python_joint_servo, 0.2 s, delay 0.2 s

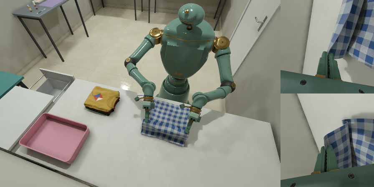R joints 80 30 -75 84 46 -62 -12, 724 -129 123, 81 16 -57, -58 0 -82, 2. L joints 67 24 -55 85 41 -71 -23, 722 129 122, 81 -13 -57, -58 1 -82, 2. Torso joints 261. Base. Camera 1157 1 964, -59 -22 -78, -31 95 -3
right.servo_j([1.390, 0.518, -1.315, 1.470, 0.795, -1.076, -0.205])
right.gripper.move(0.002)
left.servo_j([1.163, 0.417, -0.956, 1.479, 0.713, -1.236, -0.398])
left.gripper.move(0.002)
torso.move(0.261)
base.move(0.000, 0.000, 0.000)

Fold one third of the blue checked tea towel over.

right.servo_j([1.426, 0.447, -1.316, 1.302, 0.810, -0.985, -0.308])
right.gripper.move(0.000)
left.servo_j([1.227, 0.360, -0.961, 1.308, 0.716, -1.133, -0.489])
left.gripper.move(0.000)
